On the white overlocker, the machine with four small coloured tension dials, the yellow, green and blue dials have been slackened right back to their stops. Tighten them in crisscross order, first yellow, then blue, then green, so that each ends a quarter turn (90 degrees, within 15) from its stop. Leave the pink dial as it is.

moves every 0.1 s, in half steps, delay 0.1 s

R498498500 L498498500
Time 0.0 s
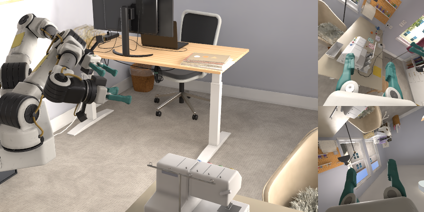C522 R473614553582529549449500586072e425589606 L456619619580538453461474412072e366594704

R505504505494498499500e491498505 L502498514500498500500
R520512513486496498500e480496511 L507498537500492500500
R537520526476494496500e465494517 L510500570500486500500
R551528536468494495500e462500525 L512500599500480500500
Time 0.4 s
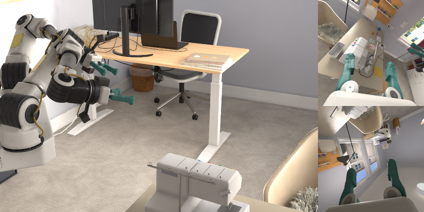C522 R476615554582531548448505585072e423589606 L457618623581538455463474411072e364594705

R560534543460492494500e471518532 L509498615500476500500
R564536544459492492500 L504498620500474500500
R564538542459492492500 L498498607500476500500
R563536540460492494500 L494498582500480500500
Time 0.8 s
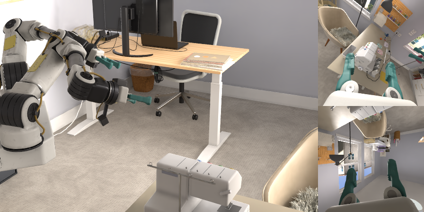C522 R488622563581539544444528578072e418592612 L459619645587538468477473406072e350598705

R563536540458492494500 L495498550502488500500
R565538538458490494500 L497498522502494500500
R567540538458490494500
R567540538458492494500 L498498498
